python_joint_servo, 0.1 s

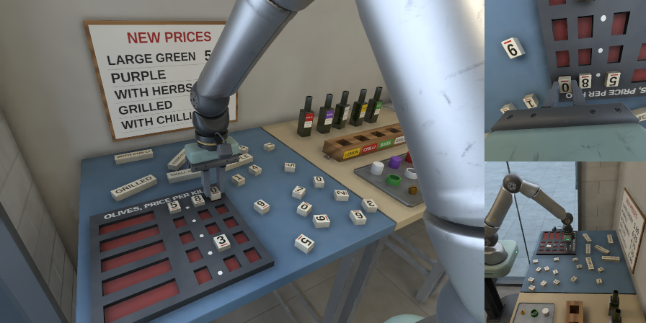R joints -8 29 1 107 0 44 10, 528 77 40, 0 0 -100, 2 100 0, 23. Torso joints 475. Base. Camera 53 264 413, 76 -42 -50, -47 -88 2
arm.servo_j([-0.147, 0.512, 0.009, 1.869, -0.002, 0.763, 0.173])
arm.gripper.move(0.023)
torso.move(0.475)
base.move(0.000, 0.000, 0.000)

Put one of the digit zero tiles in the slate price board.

arm.servo_j([-0.147, 0.528, 0.009, 1.876, -0.003, 0.740, 0.173])
arm.gripper.move(0.013)
